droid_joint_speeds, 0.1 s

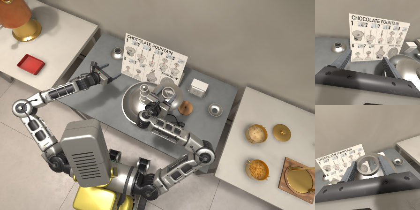R joints 126 41 -87 119 58 -103 -94, 480 -188 395, 88 -30 -38, -32 -95 0, 62. L joints 122 52 -116 105 68 -32 -133, 595 164 261, 80 -38 -47, -43 -90 0, 90. Torso joints 224. Base. Camera 81 -235 1263, 35 9 -93, 27 -96 1

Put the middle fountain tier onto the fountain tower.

[0.26, -0.49, 0.15, -0.58, 0.25, 0.15, -0.27, 0.53, 0.00, 0.00, 0.00, 0.00, 0.00, 0.00, 0.00, 0.18, -0.001, 0.000, 0.000, 0.00]
